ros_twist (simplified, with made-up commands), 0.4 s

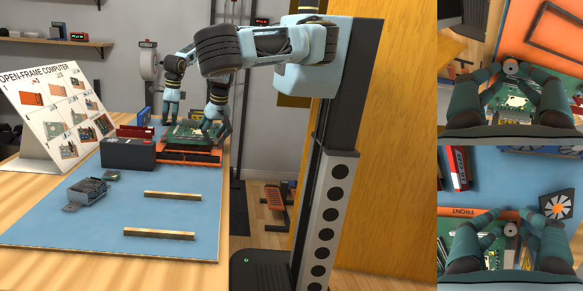R 508 -140 55, 8 0 -100, 8 -100 0, 27, tips 19 -22 131, 19 21 131, -19 22 131, -19 -22 131. L 320 39 56, 6 -19 -98, 94 33 0, 27, tips 19 21 131, 19 -22 131, -19 -21 131, -19 21 131. Base. Camera 289 1030 396, 1 -94 -35, -100 -4 6

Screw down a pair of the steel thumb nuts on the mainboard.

right_twist: {linear: {x: -0.013, y: 0.019, z: -0.001}, angular: {x: 0.01, y: -0.02, z: 1.35}}
right_gripper: {position: 0.017}
right_thumb: {thumb_x: 0.000, thumb_y: 0.013, thumb_z: 0.000}
right_index: {index_x: 0.000, index_y: -0.011, index_z: 0.000}
right_middle: {middle_x: 0.000, middle_y: -0.015, middle_z: -0.001}
right_ring: {ring_x: 0.000, ring_y: 0.009, ring_z: 0.000}
left_twist: {linear: {x: 0.015, y: 0.017, z: 0.002}, angular: {x: -0.01, y: -0.01, z: 1.34}}
left_gripper: {position: 0.006}
left_thumb: {thumb_x: 0.000, thumb_y: -0.018, thumb_z: 0.000}
left_index: {index_x: 0.000, index_y: 0.008, index_z: 0.000}
left_middle: {middle_x: 0.000, middle_y: 0.013, middle_z: 0.000}
left_ring: {ring_x: 0.000, ring_y: -0.013, ring_z: 0.000}
cmd_vel: {linear: {x: 0.000, y: 0.000}, angular: {z: 0.000}}
